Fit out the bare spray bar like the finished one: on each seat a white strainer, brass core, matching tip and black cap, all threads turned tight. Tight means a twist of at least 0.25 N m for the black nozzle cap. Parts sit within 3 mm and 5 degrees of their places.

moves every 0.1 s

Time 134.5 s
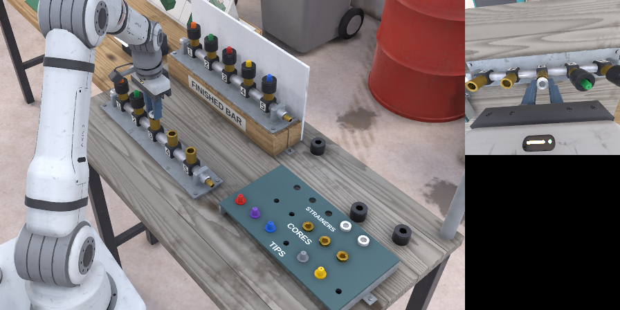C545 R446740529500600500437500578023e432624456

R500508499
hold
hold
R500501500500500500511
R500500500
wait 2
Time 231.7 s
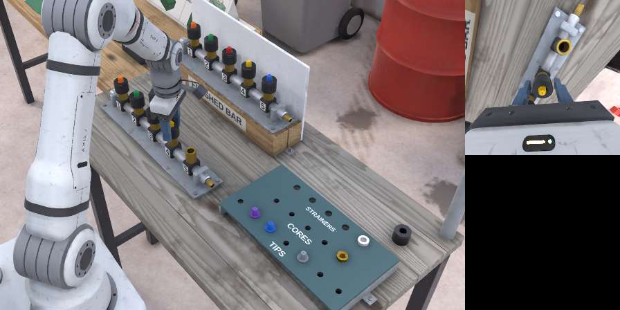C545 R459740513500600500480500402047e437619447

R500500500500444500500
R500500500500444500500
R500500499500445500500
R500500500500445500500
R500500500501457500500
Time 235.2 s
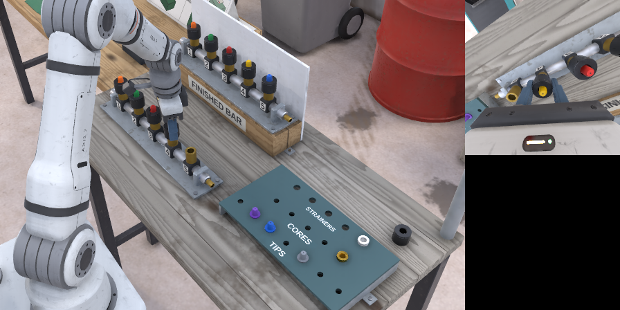C545 R459741513500600500482500598036e437619448

R500500500500556500500
R500500500500555500500
R500500500500555500500
R500500500500556500500
R500500500500556500500
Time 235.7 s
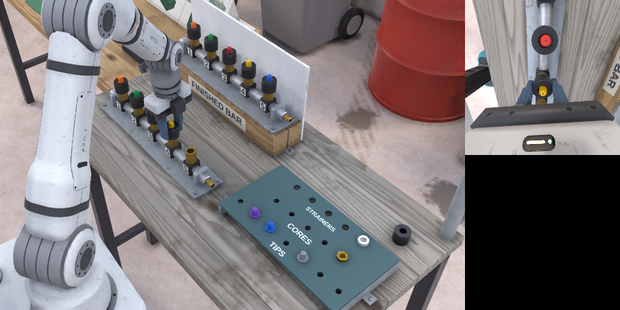C545 R459741513500600500576500565036e437619448

R500500500500555500500
R500500500500555500500
R500500500500543500500
R500500500500521500500
hold
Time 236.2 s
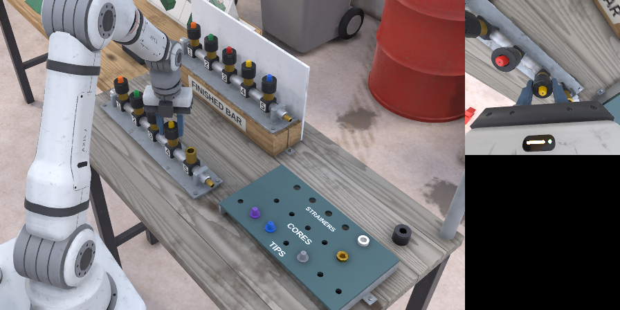C545 R459741513500600500600500490036e437619448

hold
R500500500500500500511
hold
hold
hold
R500499500500496500500
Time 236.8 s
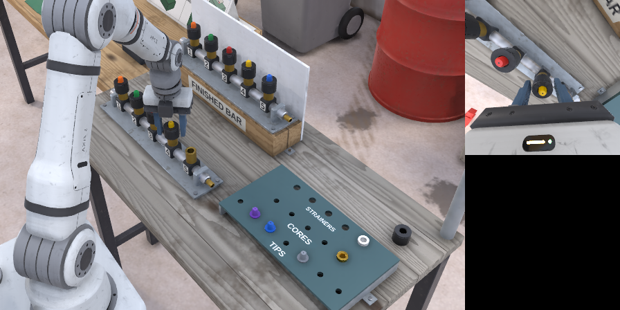C545 R459741513500600500599500490047e437619448

R500499500500477500500
R500500500500456500500
R500500500500447500500
R500500500500445501500
R500500500500444501500
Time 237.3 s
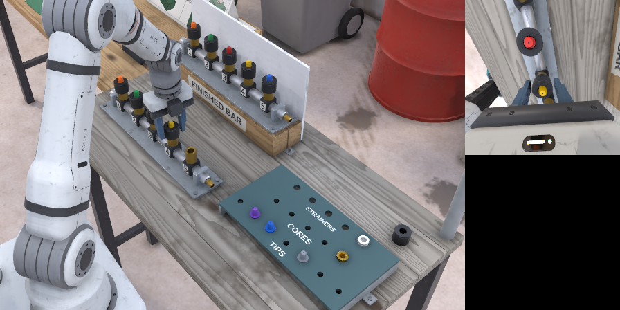C545 R459741513500600500580500561047e437619448

R500500500500445500500
R500500500500445500500
R500500499500444500500
R500500499500444500500
R500499500500445500500
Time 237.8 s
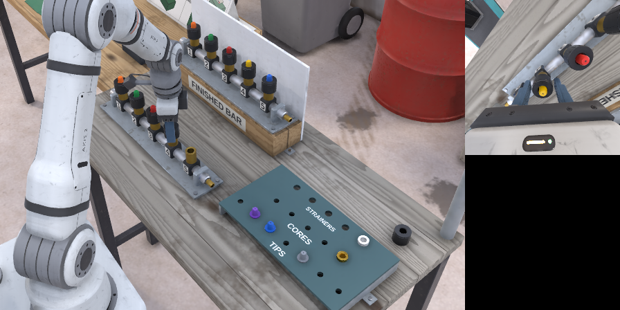C545 R459741513500600500487500599047e437619448

R500499500500445501500
R500500500500445501500
R500500500501445500500
R500500500501444500500
R500500500500444500500
